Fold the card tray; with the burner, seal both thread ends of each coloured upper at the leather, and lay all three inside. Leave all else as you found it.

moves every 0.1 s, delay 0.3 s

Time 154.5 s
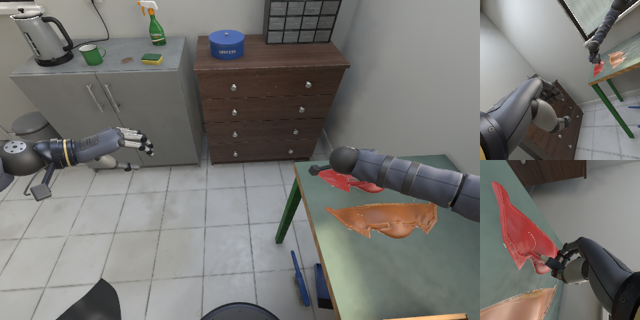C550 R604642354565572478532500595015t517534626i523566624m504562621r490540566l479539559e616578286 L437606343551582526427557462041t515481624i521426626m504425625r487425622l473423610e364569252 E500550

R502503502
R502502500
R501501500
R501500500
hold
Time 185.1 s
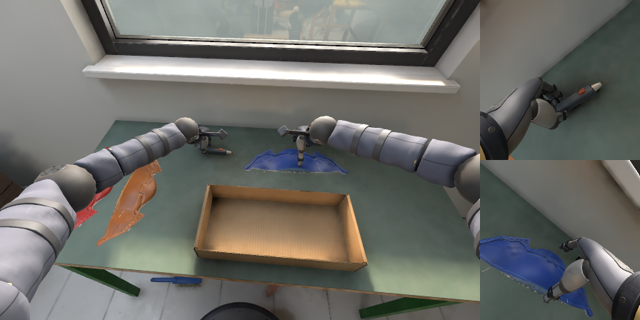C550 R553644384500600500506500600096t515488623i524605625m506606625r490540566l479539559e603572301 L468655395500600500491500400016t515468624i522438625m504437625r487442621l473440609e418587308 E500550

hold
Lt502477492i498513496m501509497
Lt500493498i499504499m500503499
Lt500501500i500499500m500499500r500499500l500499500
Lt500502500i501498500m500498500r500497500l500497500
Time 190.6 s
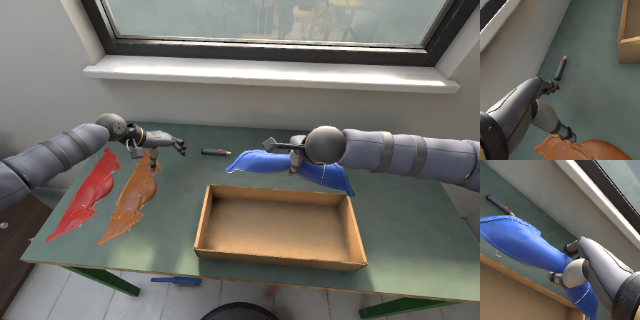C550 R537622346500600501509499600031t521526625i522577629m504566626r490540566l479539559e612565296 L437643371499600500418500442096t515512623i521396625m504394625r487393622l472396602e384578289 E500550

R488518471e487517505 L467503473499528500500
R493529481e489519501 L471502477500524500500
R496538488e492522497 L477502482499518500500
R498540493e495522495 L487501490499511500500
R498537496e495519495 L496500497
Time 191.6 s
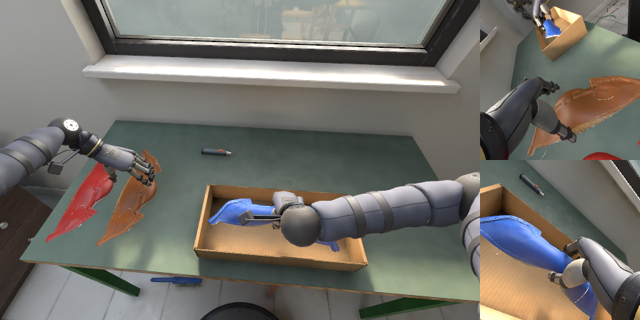C550 R526644318500600500509500600031t521526625i522577629m504566626r490540566l479539559e604582297 L413644352501600500400501509096t515512623i521396625m504394625r487393622l472396602e379577283 E500550

hold
R500500500
hold
hold
hold
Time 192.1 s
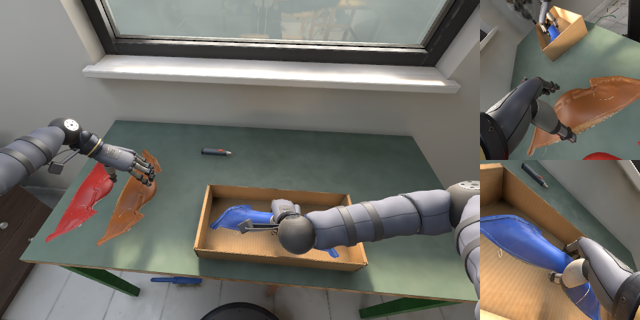C550 R526653318500600500509500600031t521526625i522577629m504566626r490540566l479539559e603585296 L413644352500600500400500508096t515512623i521396625m504394625r487393622l472396602e379577283 E500550

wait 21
R500499500t493485499i502506496m503516499 L500507499
Rt492473498i503516495m504528498 L500515499
R500498500t492463496i503525494m505536496 L501519498
R500498500t496462492i502531494m504539493 L501519499500501501500
R500498500t499471491i500525494m500520498 L500517499
R500498500t502492497i499508499m498502501 L501515499
R500497500t503508504i499495503m497492504 L501510499
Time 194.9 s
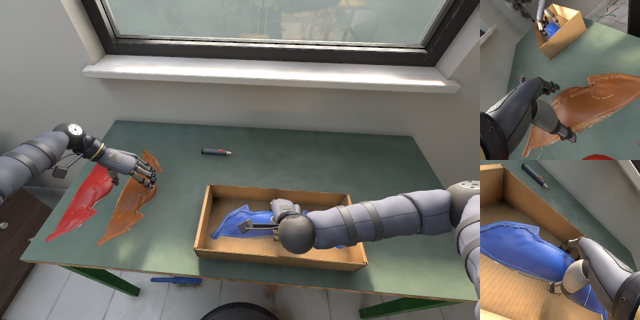C550 R526653318500600500509500600078t513500624i525593625m507593625r490540566l479539559e603585296 L413649352501600500400501508096t515512623i521396625m504394625r487393622l472396602e380579283 E500550

R500494500t502513506i499491504 L500503499
R501485500
R501476500t501504502 L499501500500500500500i500498499
R500466500m500499500e502484506
R499460500e502480508 Li500497499
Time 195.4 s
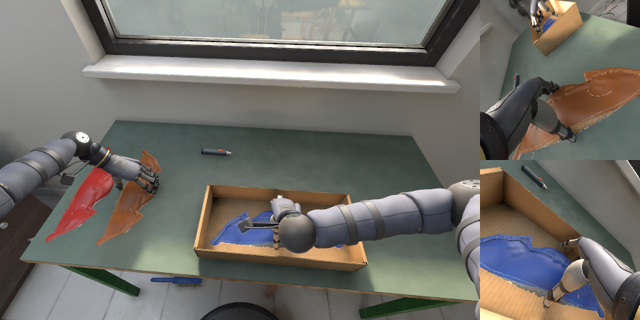C550 R526651319500600500509500600096t514484621i524609623m506608625r490540566l479539559e603585296 L414655352500600500400500509096t515512623i521396625m504394625r487393622l472396602e382582284 E500550

R499464500498497500500e504479506
R497472500494493499500
R493482499488487499500 Lm501500501
R490489498484480500500
R491493499484476502500 Li500501501m501501501
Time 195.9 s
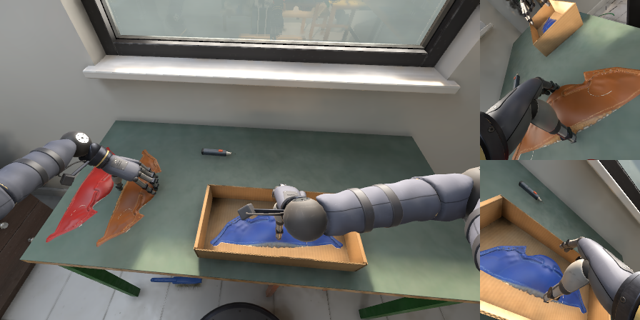C550 R526634318500600499508501600096t515488623i524606624m506606625r490540566l479539559e605577298 L413655352500600500400500509096t515512623i521394624m504393625r487393622l472396602e382582284 E500550

R493493501486475506500
R497492503489475510500
R501490506491475512500 Lm500501500
R506487510495475515500 Li500501501
R510485514499476518500
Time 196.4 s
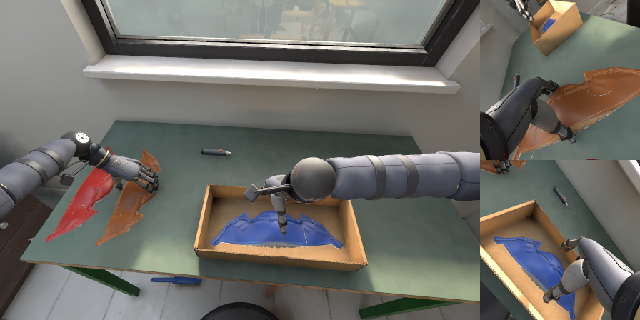C550 R522627317502597475472525593096t515488623i524606624m506606625r490540566l479539559e609568298 L413655352500600500400500509096t515512623i521393624m504393626r487393622l472396602e382582284 E500550

R517484517504479520500
R524484519510482522500 Lm500502500
R530483520515486521500
R535483520519489520500 Lm499501500
R541484521522492518500
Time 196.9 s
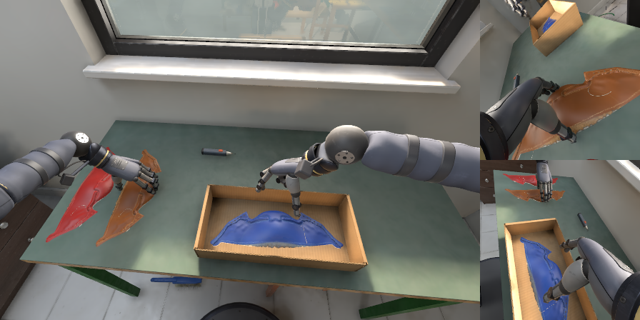C550 R525620323488594468430515569096t515488623i524606624m506606625r490540566l479539559e620564287 L413655352500600500400500509096t515512623i521395624m504393625r487393622l472396602e382582284 E500550

R546485522524495516500 Li500498499
R549486519525499513500
R549488516525501510500
R541491513521502507500 Li500497499
R530494509515502505500
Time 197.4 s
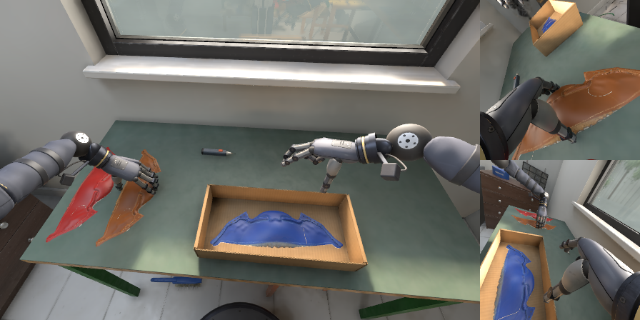C550 R544611335460592497421467552096t515488623i524606624m506606625r490540566l479539559e632565265 L413655352500600500400500509096t515512623i521396625m504394625r487393622l472396602e382582284 E500550

R515498505508501503500 L500501500i501496499
R504500502
R499500500 Li501500500m500500501
Li500501500
hold
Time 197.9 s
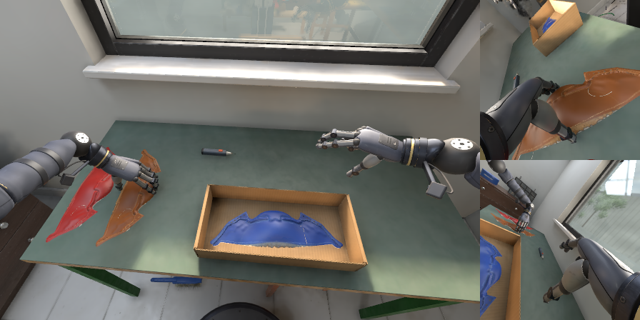C550 R563606342450582527428443539096t515488623i524606624m506606625r490540566l479539559e636563252 L413655352500600500400500509096t515512623i521393624m504394625r487393622l472396602e382582284 E500550

Li499501500m501500500
hold
R499500499
hold
Lm500501500
Lt501500500
hold
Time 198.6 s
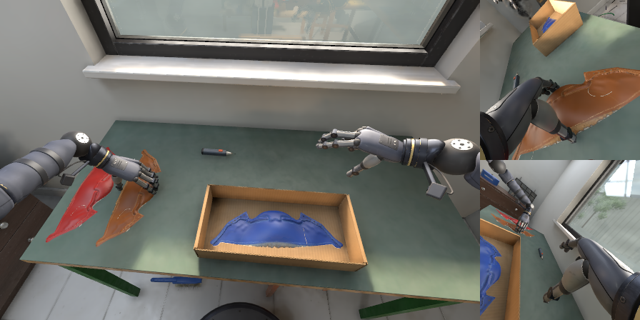C550 R563606342450582527428443539096t515488623i524606624m506606625r490540566l479539559e636563252 L413655351500600500400500509096t515512623i521394624m504393625r487393622l472396602e382582284 E500550

Lt502491502i500507502m500507500r500504500l500505503
Lt504480502i501513503m500517501r500513502l499514506
Lt505468503i501517503m499517501r499517503l496515507
Lt504469501i501517503m499515501r498517502l497515505
Lt503476499i500517501m499513500r499517500l499515503
Li500517500m500513500r501517499
Li499517499m500513500r502517498l502509501
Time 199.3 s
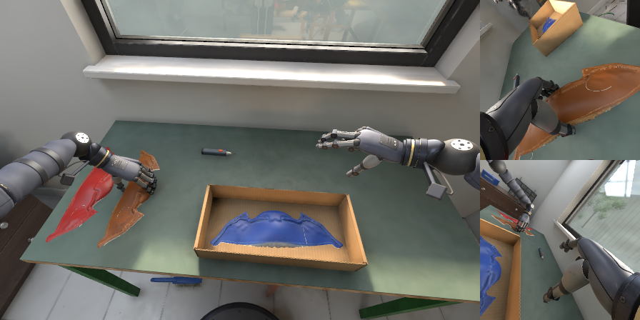C550 R563606342450582527428443539096t515488623i524606624m506606625r490540566l479539559e636563252 L413655352500600500400500509074t518496625i522406626m504407626r487405624l470408608e382582284 E500550

Li499517498m501512500r501514498l502508500
Li499517497m501512499
Li500516496l501504499
Li500510497m500508498l501503499
Li500499500m500503499l501504499
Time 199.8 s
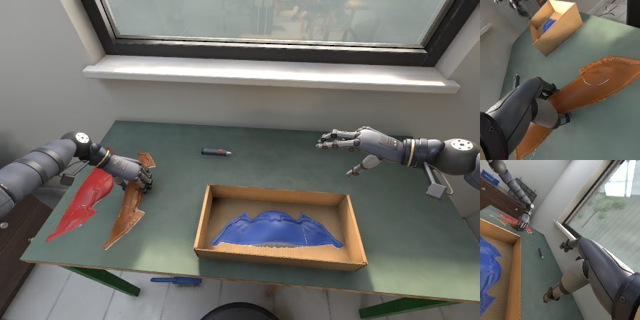C550 R563606342450582527428443539096t515488623i524606624m506606625r490540566l479539559e636563252 L413655351500600500400500509030t521474625i521429627m503427626r487431623l470425611e382582284 E500550

Lt499498500i500494501
Lt499499500m500498500
Lm500498501
hold
hold
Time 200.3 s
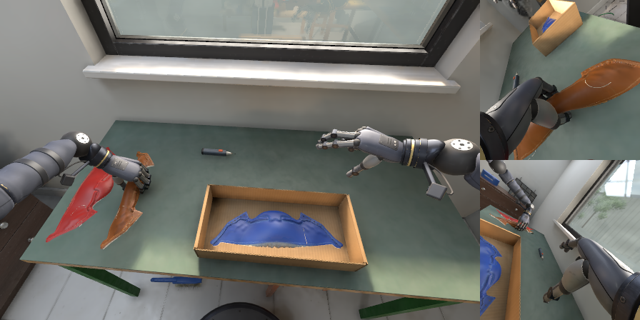C550 R563606342450582527428443539096t515488623i524606624m506606625r490540566l479539559e636563251 L413656351500600500400500509021t521473625i521438625m504437625r487435622l472432610e382582284 E500550

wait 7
L500490500
L500479500e493488498
L501469500e490484497
L504465498500501500500e490484495
L512463496500508500500
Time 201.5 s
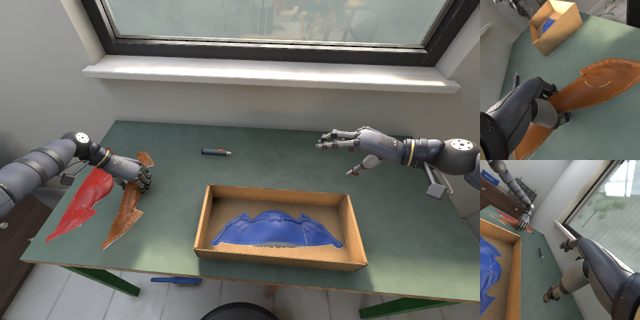C550 R563606342450582527428443539096t515488623i524606624m506606625r490540566l479539559e636563251 L414654351500600500400500509023t521473625i521435625m504435626r487435622l472432610e382582284 E500550

R500500500 L522463495500516500500
L532461493500521500500
L538460490499524500500
L543468488499524500500
L547479487499523500500e516496521
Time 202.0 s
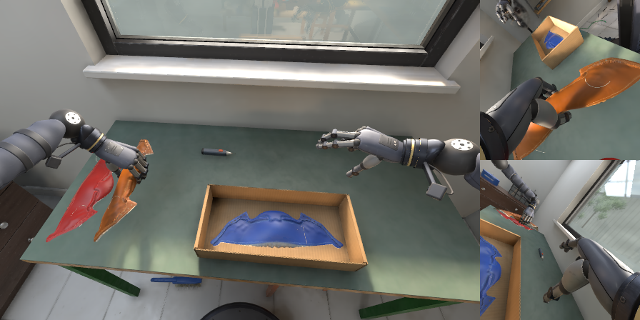C550 R563606342450582527428443539096t515488623i524606624m506606625r490540566l479539559e636563252 L419636350500600500402500521023t521473625i521435625m504435626r487435622l472433610e379574284 E500550

L553489486500522500500e520499523
L558496485500522499500e526504525
L561499484499522499500e532506527
L561500483499523500500
L561500484500523500500
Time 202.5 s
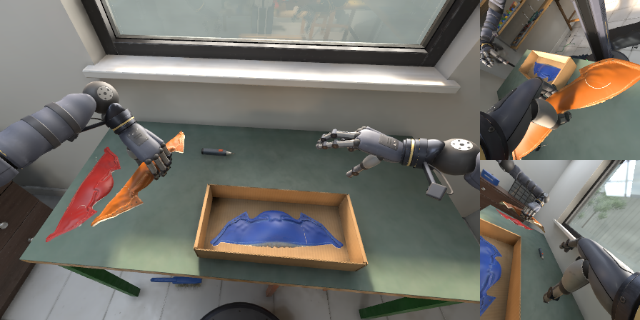C550 R563606342450582527428443539096t515488623i524606624m506606625r490540566l479539559e636563252 L442622344499600500420499559023t521473625i521435625m504435626r487435622l472433610e386571294 E500550

L561500483500522500500
L561500483500522499500e550503525
L561500484500522499500e554500523
L561500484500522500500e560499520
L561500483500523500500e563497516
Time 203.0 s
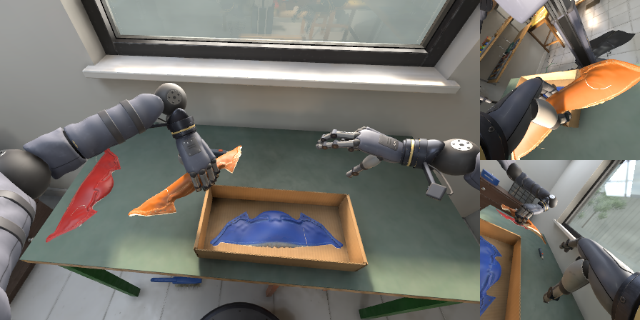C550 R563606342450582527428443539096t515488623i524606624m506606625r490540566l479539559e636563251 L474622334499600500451500587023t521473625i521435625m504435626r487435622l472433610e406575308 E500550

L559499484500522499500e563488513
L555500485500520499500e560488507
L545505488501517500500e554491502
L535513490501513500500e543494498
L524524493500507499500e530500496
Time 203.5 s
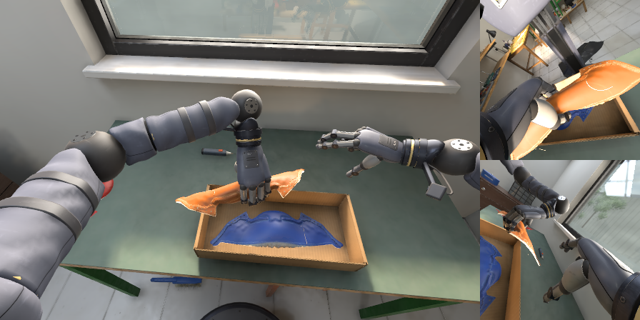C550 R563606342450582527428443539096t515488623i524606624m506606625r490540566l479539559e636563251 L506622325500600499490501600023t521473625i521435625m504435626r487435622l472433610e438573317 E500550

L517533495500502499500
L511537497
L508534498
L504530499
L501526499
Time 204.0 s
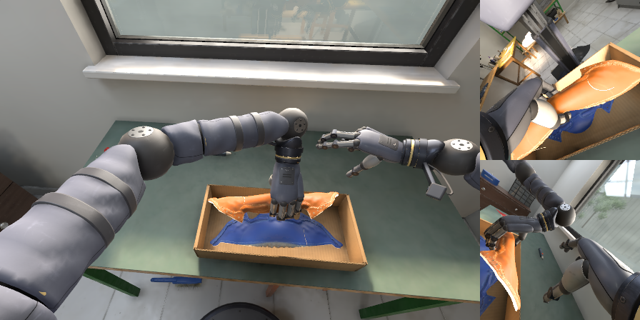C550 R563606342450582527428443539096t515488623i524606624m506606625r490540566l479539559e636563252 L524631321500600500510500600023t521473625i521435625m504435626r487435622l472433610e459572316 E500550

L500524500
L500522500
L500513500
L500504500
hold
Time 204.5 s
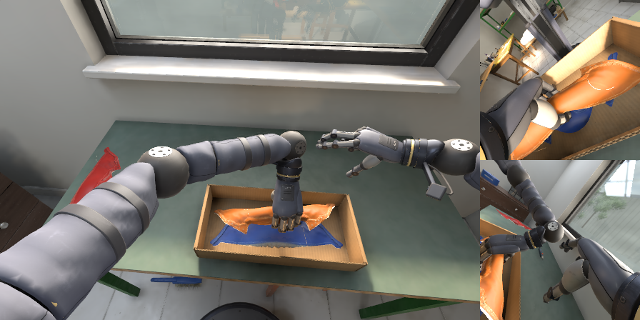C550 R563606342450582527428443539096t515488623i524606624m506606625r490540566l479539559e636563252 L526647320500600500510500600023t521473625i521435625m504435626r487435622l472433610e465581312 E500550

hold
hold
Lt494501499i500497500m500497499r500497500l501497500
L500499500t493510499i500487500m500487499r500489500l501489500
L500498500t493521499i500476500m500479500r500482500l499481500
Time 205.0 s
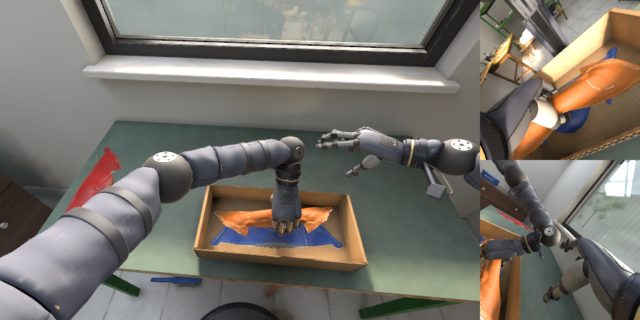C550 R563606342450582527428443539096t515488623i524606624m506606625r490540566l479539559e636563252 L526651320500600500510500600023t521473625i521435625m504435626r487435622l472433610e466582311 E500550

Lt496530498i499467498m500470499r500477500l500480499
L499498500t498536496i499462495m500464497r501479501l500480495
L499498500t500533491i499469492m500463493r501474499l501484494
L500496500t501523492m500471493r501479497l500488494
L500493499t502500500i501504502m500492499r500489498l500493496
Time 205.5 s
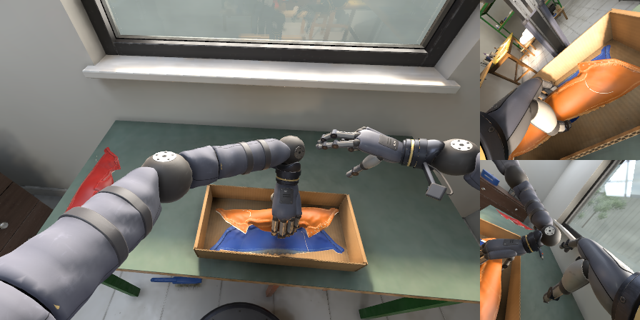C550 R563606342450582527428443539096t515488623i524606624m506606625r490540566l479539559e636563251 L526650320500600500510500600066t513494624i521412625m504414625r487416622l472414610e466582311 E500550

L500484500t502489505i501508504m500511505r499500500
L499475500t502487506i501508504m500516507l500499500
L499466500m500512504l500499500
L500463501500499501500t500497501r500501500
L498469506504491504500
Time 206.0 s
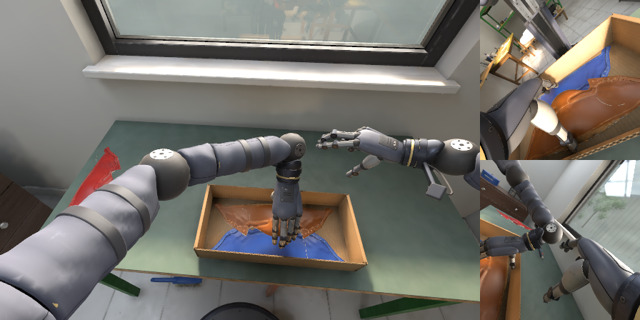C550 R563606342450582527428443539096t515488623i524606624m506606625r490540566l479539559e636563251 L526646320500600500510500600096t514520620i521389622m504382621r488390621l472396602e464581312 E500550

L496479511508481507500e487483508
L493488516511475508500
L491493519511474508500
L490497519510473508500
L490498519510472508500
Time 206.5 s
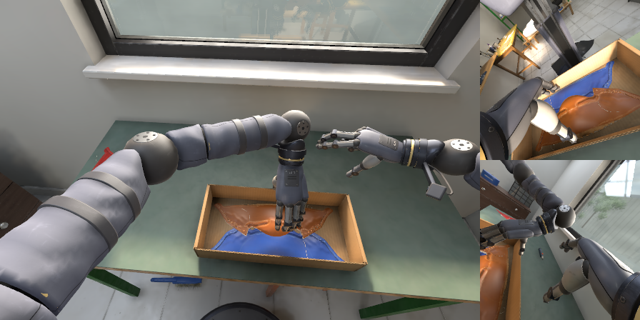C550 R563606342449582527428443539096t515488623i524606624m506606625r490540566l479539559e636563252 L525630323495600506496494600096t515512623i521396625m504393625r487393622l472396602e459573316 E500550

L489497519509472506500
L488497518508471505500e483490504
L486497519508471505500
L485497519508471504500
L484497519507471504500
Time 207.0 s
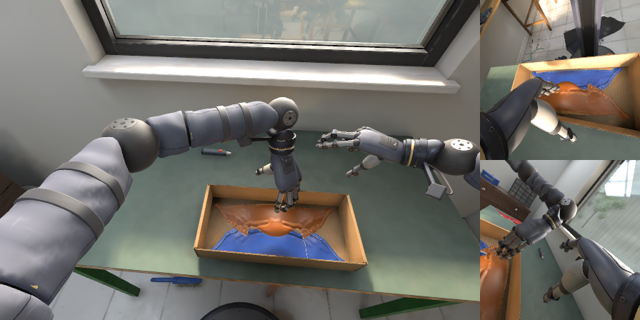C550 R563606342450582527428443539096t515488623i524606624m506606625r490540566l479539559e636563251 L520628333474595517452472583096t515512623i521396625m504393625r487393622l472396602e451568319 E500550

L483498519506471504500
L481498518506470503500
L480499517505470502500e479492500
L479498517505470501500e480491500
L478498517505470501500e480494499
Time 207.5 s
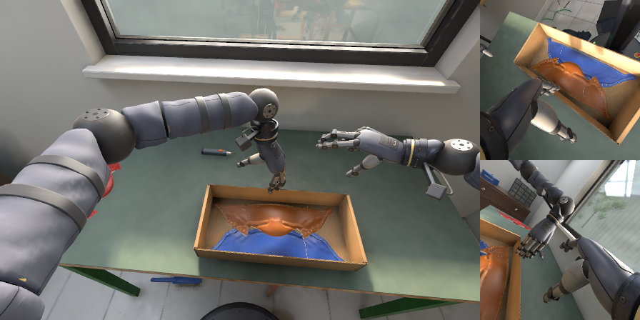C550 R563606342450582527428443539096t515488623i524606624m506606625r490540566l479539559e636563252 L511626343459591511420458542096t515512623i521396625m504393625r487393622l472396602e442564320 E500550

L476499516505470502500e479494498
L475500516504470502500e480495497
L474500515504470501500e480494497
L472500514504470501500
L471501513504470501500
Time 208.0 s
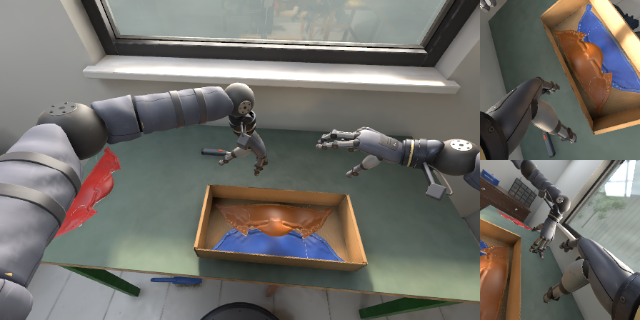C550 R563606342450582527428443539096t515488623i524606624m506606625r490540566l479539559e636563252 L499626352454589495412454490096t515512623i521396625m504393625r487393622l472396602e430560319 E500550

L470501512504470501500
L469502511504470501500
L468501511504470500500
L467501510504470500500
L467502509504471501500e482495493
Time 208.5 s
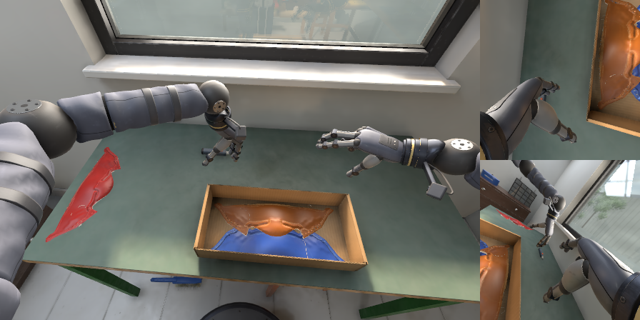C550 R563606342450582527428443539096t515488623i524606624m506606625r490540566l479539559e636563251 L485626359461589477432455442096t515512623i521396625m504393625r487393622l472396602e419558317 E500550

L479501505503482501500e490497496
Le496500498
L500500500
L501500500500500500500
hold
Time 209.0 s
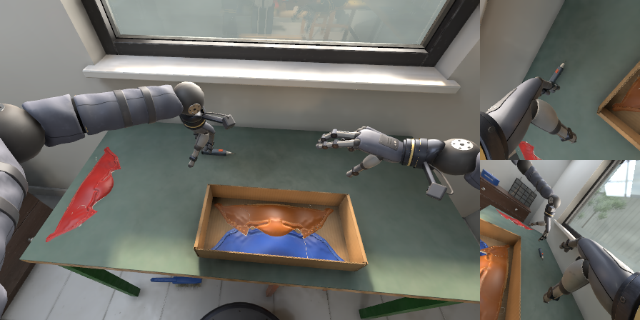C550 R563606342450582527428443539096t515488623i524606624m506606625r490540566l479539559e636563251 L470627364474591467469460414096t515512623i521396625m504393625r487393622l472396602e409557313 E500550

L500500500
hold
L492501501501494500500
L477501502503482501500
L464502503505473501500
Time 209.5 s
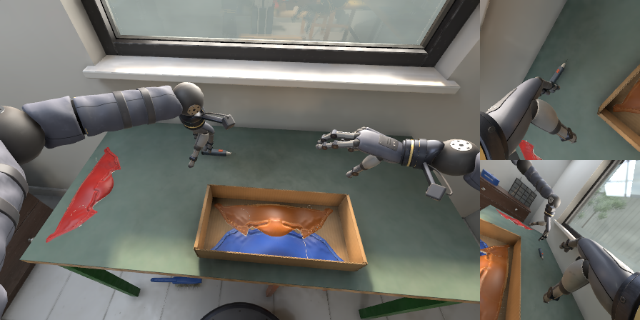C550 R563607342450582527428443539096t515488623i524606624m506606625r490540566l479539559e636563252 L470627364475591467470460413096t515512623i521396625m504393625r487393622l472396602e409557313 E500550

L460502502506470501500e479496489
L459502501505470501500
L459501501505470501500
L459502501505470501500
L458502500505470502500
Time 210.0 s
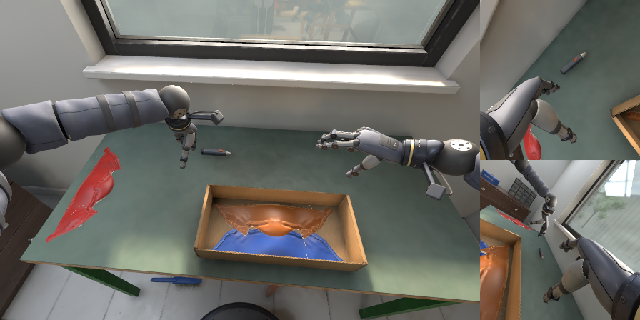C550 R563606342450582527428443539096t515488623i524606624m506606625r490540566l479539559e636563252 L458628365485593466501466406096t515512623i521396625m504393625r487393622l472396602e402557310 E500550

L457501496506470502500
L457501492507471503500e481499484
L457500488507471504500e482498484
L456499486508471505500e482496484
L455500484508471505500
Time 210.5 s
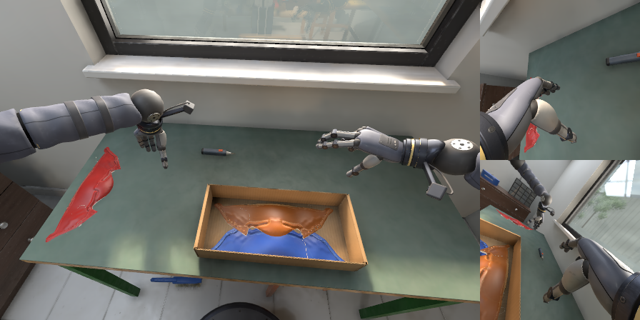C550 R563606342450582527428443539096t515488623i524606624m506606625r490540566l479539559e636563251 L436628365501596472552476418096t515512623i521396625m504393625r487393622l472396602e392557302 E500550

L454499484508471505500
L454498484507471505500
L454499484507471505500
L456504487507475504500
L457512492505481503500e491502487
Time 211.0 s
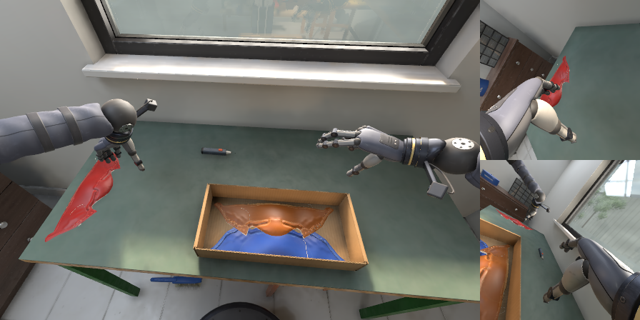C550 R563606342449582527428443539096t515488623i524606624m506606625r490540566l479539559e636563251 L412628358504599488589491455096t515512623i521396625m504393625r487393622l472396602e381556293 E500550

L458521499503488502500
L459529505
L464531508
L470525507
L481516505
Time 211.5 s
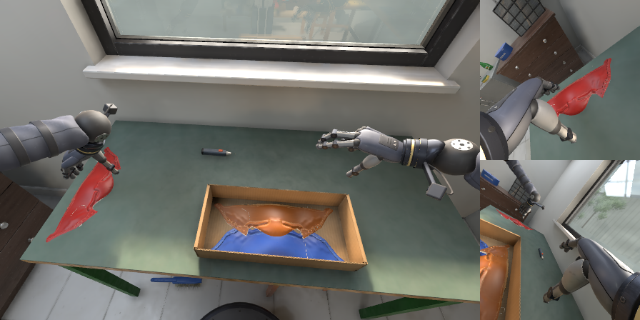C550 R563606342450582528428443539096t515488623i524606624m506606625r490540566l479539559e636563252 L388633354501600500600499493096t515512623i521396625m504393625r487393622l472396602e376559286 E500550

L492507502
hold
hold
hold
hold
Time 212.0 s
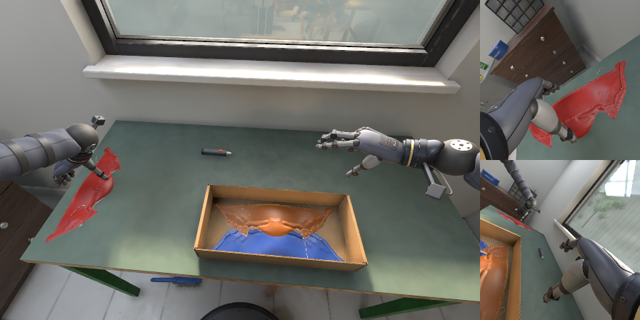C550 R563607342450582527428443539096t515488623i524606624m506606625r490540566l479539559e636563251 L375644357501600500600499493096t515512623i521396625m504393625r487393622l472396602e376563285 E500550

hold
hold
L500507499
L500515499
L499519498500501500500
L499518499e504504505
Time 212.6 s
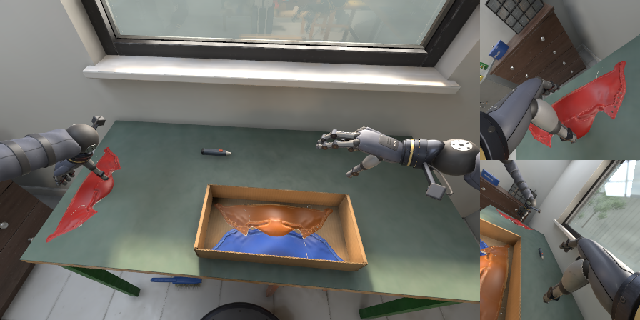C550 R563607342450582527428443539096t515488623i524606624m506606625r490540566l479539559e636563252 L375644357500600500600500493096t515512623i521396625m504393625r487393622l472396602e376563285 E500550

L499517498e504504505
L499515499500501500500
L499510499
hold
hold
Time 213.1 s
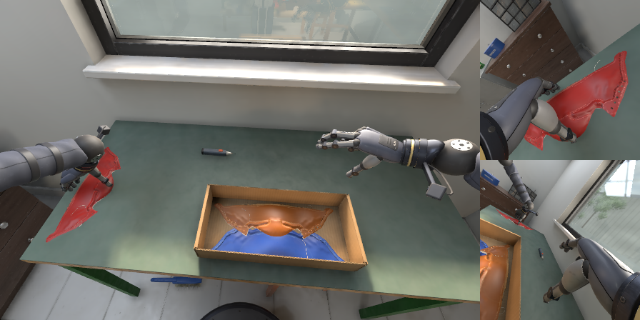C550 R563606342450582527428443539096t515488623i524606624m506606625r490540566l479539559e636563251 L375654356500600500600500492096t515512623i521396625m504393625r487393622l472396602e378566287 E500550

hold
Lt503484502m500513500r500508501l500510505
Lt504473504i501511503m500517501r500517503l497513506
Lt504469503i501517504m499517501r498517503l496515506
Lt504471500i501517504m499514501r499517501l495510503
Li500512501m500513500r500517500
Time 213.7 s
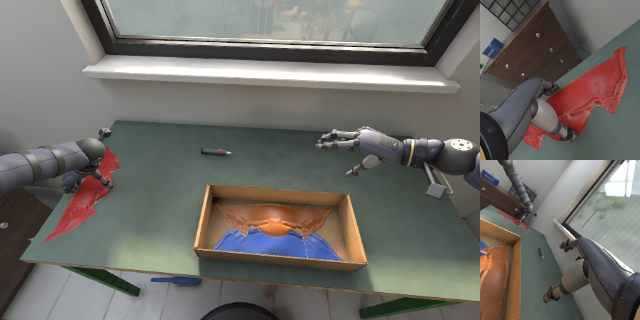C550 R563606342450582527428443539096t515488623i524606624m506606625r490540566l479539559e636563252 L375655356500600500600500491093t516506624i521396625m504400625r487398622l472402606e378567287 E500550

Lm500513500r501517499
Li500509500m500512500r501517498
Li499514499m500512499r501512497l499496499
Li499517499m501511499
Li499517498
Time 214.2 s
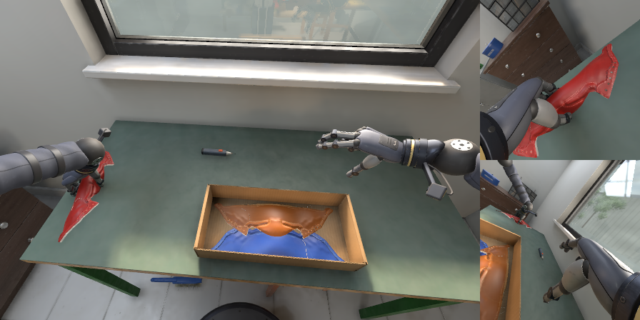C550 R563606342450582527428443539096t515488623i524606624m506606625r490540566l479539559e636563252 L375655356500600500600500491040t521475625i522417629m503422626r487425624l468419612e378567287 E500550

Li500515497r500501500
hold
Li500507498
hold
hold
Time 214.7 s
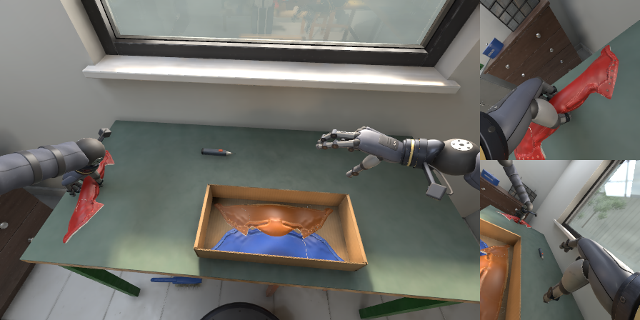C550 R563606342450582527428443539096t515488623i524606624m506606625r490540566l479539559e636563252 L375655356500600500600500491022t521473625i521438627m504435625r487434622l468417611e378567287 E500550

hold
Ll499499500
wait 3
Ll501500500
hold
L500498500
L500490500
L500480499
L501470499
L505465499500501500500
